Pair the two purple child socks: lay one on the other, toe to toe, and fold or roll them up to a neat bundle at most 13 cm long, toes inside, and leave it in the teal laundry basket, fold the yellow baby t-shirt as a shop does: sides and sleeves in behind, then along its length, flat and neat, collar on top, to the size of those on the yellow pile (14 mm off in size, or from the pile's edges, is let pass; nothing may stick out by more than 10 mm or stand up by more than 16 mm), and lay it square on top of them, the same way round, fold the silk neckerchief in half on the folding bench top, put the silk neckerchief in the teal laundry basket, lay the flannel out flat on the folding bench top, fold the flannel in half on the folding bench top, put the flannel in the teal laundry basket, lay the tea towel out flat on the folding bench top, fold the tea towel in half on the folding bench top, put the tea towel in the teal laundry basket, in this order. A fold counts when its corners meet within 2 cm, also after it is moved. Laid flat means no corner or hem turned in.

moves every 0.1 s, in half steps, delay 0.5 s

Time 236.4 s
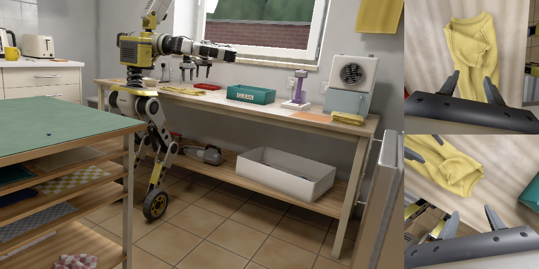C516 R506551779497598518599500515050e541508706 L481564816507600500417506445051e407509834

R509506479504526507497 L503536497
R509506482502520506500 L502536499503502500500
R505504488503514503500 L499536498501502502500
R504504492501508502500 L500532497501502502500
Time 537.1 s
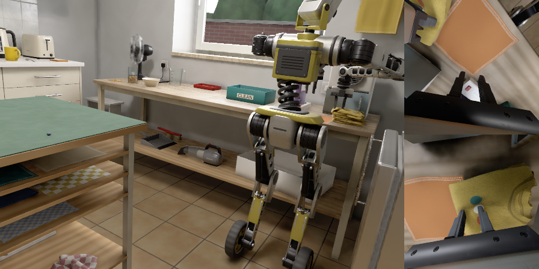C516 R699571670500600500590500457029e731507606 L664552696507599512400507505030e592492710

R502464499
R499458498
R495466494
R485480473
R475496455
R479518463
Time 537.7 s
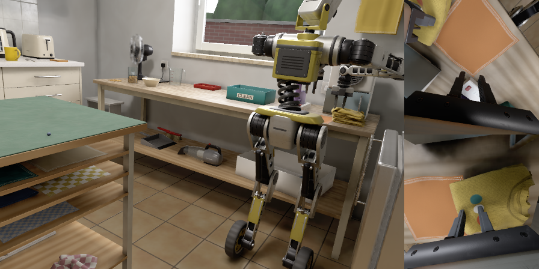C516 R700567670500600500590500457029e732506606 L664552696507599512400507505030e592492710

R490534482
R496542495
R499538498e499510498
R499524498
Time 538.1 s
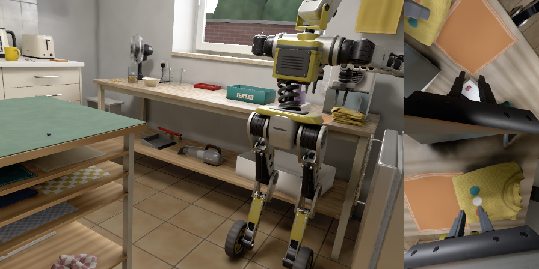C516 R697563665500600500590500457029e733504603 L664552696507599512400507505030e592492710

R500506500
R500486500
R502470499
R503462497
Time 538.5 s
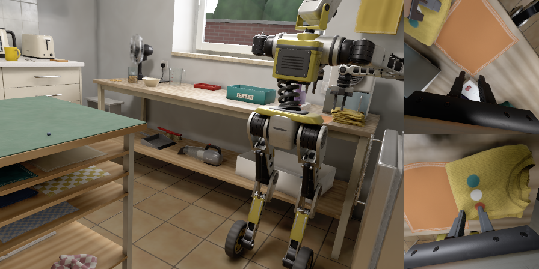C516 R695570663500600500590500457029e733507602 L664552696507599512400507505030e592492710

R507464499
R525478502
R546490505
R558498506
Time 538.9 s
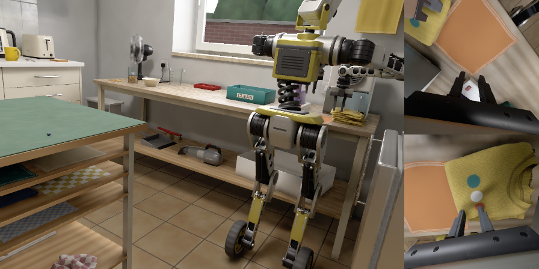C516 R695567662500600500590500457029e734506602 L664552696507599512400507505030e592492710

R553504507
R535518504
R515534503
R504540502
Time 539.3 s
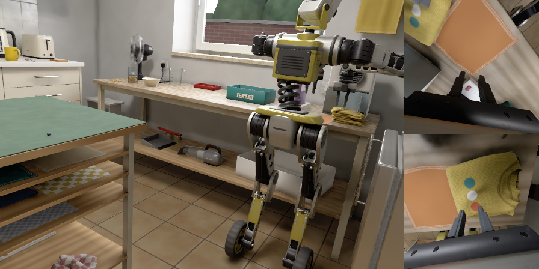C516 R701563663500600500590500457029e735504599 L664552696507599512400507505030e592492710

R500538500
R500524500
R500506500
R497488497502500499500
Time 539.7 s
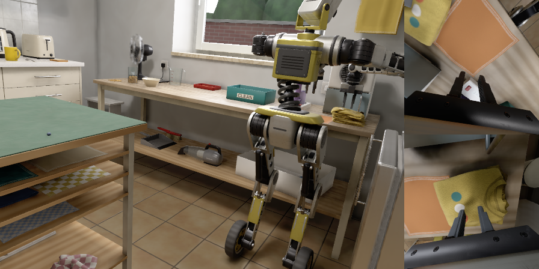C516 R709567664500600500590500457029e735505597 L664552696507599512400507505030e592492710

R495470494506500498500
R492448491507500496500e510472484
R491436489507500496500e511464482
R491442492507500496500
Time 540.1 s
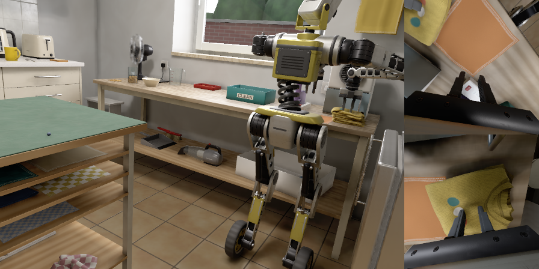C516 R708571664500600500590500457029e735507597 L664552696507599512400507505030e592492710

R492458494506500498500
R496476495
hold
hold
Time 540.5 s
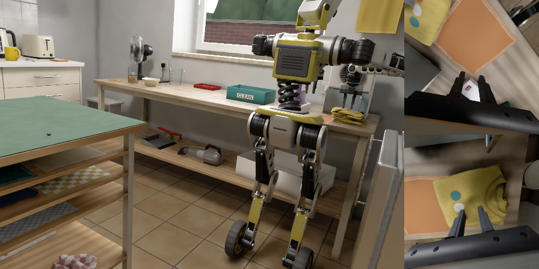C516 R707562662502600505590500457029e737502594 L664552696507599512400507505030e592492710

hold
hold
hold
R504504473
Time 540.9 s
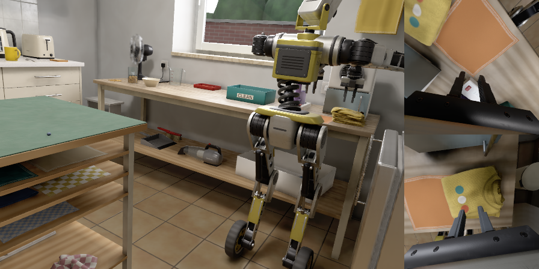C516 R706556661503600508590500457029e737500593 L664552696507599512400507505030e592492710

R507510447500500500497
R509516427498500501500
R508520420496500501500
R507524428496500501500
R505526444496500501500
R502532462494500502500
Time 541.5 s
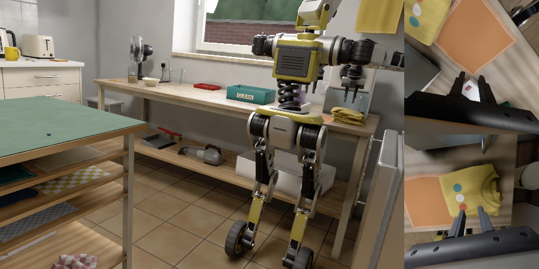C516 R707557656504600508591500457028e738500587 L664552696507599512400507505030e592492710

R499540477494500502500
R498546486494500502500
R498548488495500504500
R498540491497500503500
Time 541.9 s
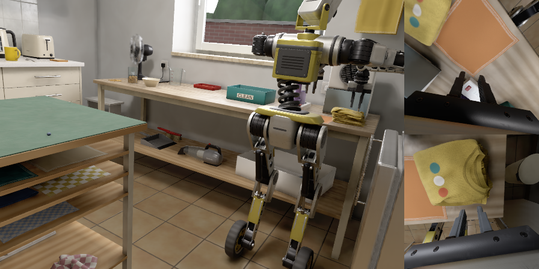C516 R708562641503600505590500457026e739501574 L664552696507599512400507505030e592492710

R499528496
R501514502497500500500
R502506506
R505500512500500500500
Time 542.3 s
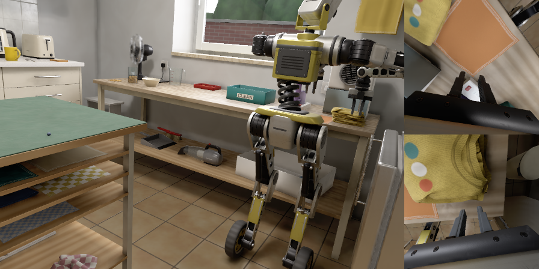C516 R708571637500600501591500458026e739504572 L664552696507599512400507505030e592492710

R507498515
R510498518
R508500519
R508500519e502492514
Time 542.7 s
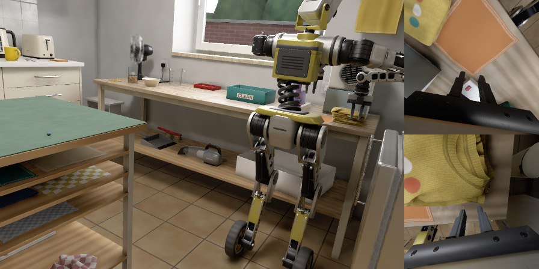C516 R708575637500600500590500457026e739506573 L664552696507599512400507505030e592492710

R507500518e500494516
R506500513
R504500507
R503500503
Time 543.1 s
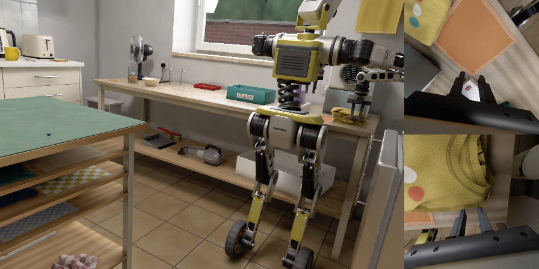C516 R710575640500600500590500457026e739506576 L664552696507599512400507505030e592492710

hold
R497500497
R495498491500500500503
R491498484
